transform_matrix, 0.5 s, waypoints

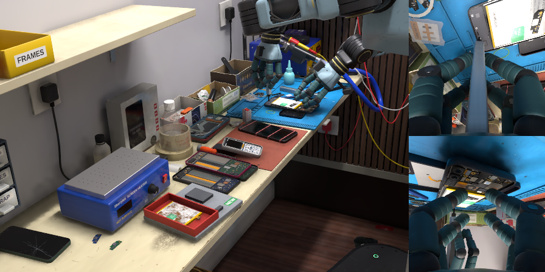R 379 -22 44, 54 46 -70, -66 75 -2, 20, tips 19 -18 131, 19 18 131, -19 18 131, -19 -18 131. L 495 25 81, 4 18 -98, -100 9 -2, 7, tips 18 13 131, 19 -10 131, -19 -4 129, -19 6 130. Base. Camera -528 1255 645, 66 -62 -42, -70 -71 -5
right matrix: -0.517 -0.661 0.544 0.379 -0.470 0.750 0.465 -0.022 -0.715 -0.016 -0.699 0.044; gripper: 0.020; thumb: 0.019 -0.018 0.131; index: 0.019 0.018 0.131; middle: -0.019 0.018 0.131; ring: -0.019 -0.018 0.131
left matrix: -0.083 -0.996 0.040 0.495 -0.979 0.089 0.184 0.025 -0.186 -0.024 -0.982 0.081; gripper: 0.007; thumb: 0.018 0.013 0.131; index: 0.019 -0.010 0.131; middle: -0.019 -0.004 0.129; ring: -0.019 0.006 0.130
base: 0.000 0.000 0.000

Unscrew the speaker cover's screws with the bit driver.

right matrix: -0.531 -0.659 0.533 0.379 -0.466 0.752 0.466 -0.023 -0.708 0.000 -0.707 0.033; gripper: 0.026; thumb: 0.022 -0.022 0.132; index: 0.019 0.020 0.132
left matrix: 0.916 -0.362 -0.173 0.473 -0.351 -0.932 0.095 0.013 -0.195 -0.027 -0.980 0.077; gripper: 0.000; thumb: 0.018 -0.002 0.124; index: 0.016 0.014 0.118; middle: -0.019 0.015 0.118; ring: -0.019 -0.015 0.118
